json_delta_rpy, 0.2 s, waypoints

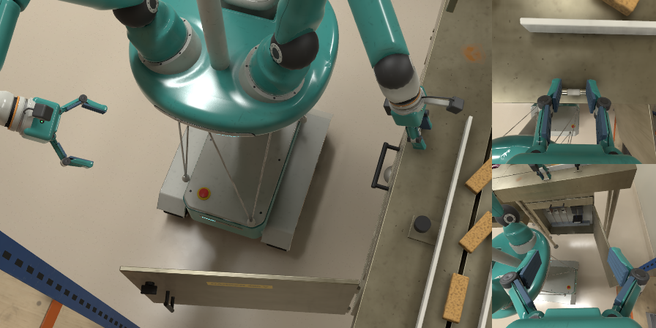R 461 -62 1227, -19 83 -53, 98 12 -16, 96. L 187 517 1056, 1 39 -92, 100 -2 0, 37. Camera 831 435 2320, -34 -18 -92, -33 94 -6

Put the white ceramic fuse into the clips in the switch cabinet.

{"right": {"position": {"x": 0.0, "y": 0.1, "z": 0.0}}, "left": {"position": {"x": -0.2, "y": -0.2, "z": 0.0}, "grip": 0.29}}
